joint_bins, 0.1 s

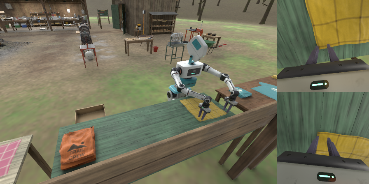R joints 76 21 -81 56 77 -87 -53, 595 -180 840, 0 0 -100, -100 3 0, 38. L joints 82 21 -93 51 88 -81 -61, 609 197 841, 0 0 -100, -100 3 0, 38. Torso joints 364. Base. Camera 1319 -1227 1884, -78 29 -55, 35 94 1

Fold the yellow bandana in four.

127 127 128 126 128 130 127 75 127 125 128 123 128 129 126 76 128 128 128 128
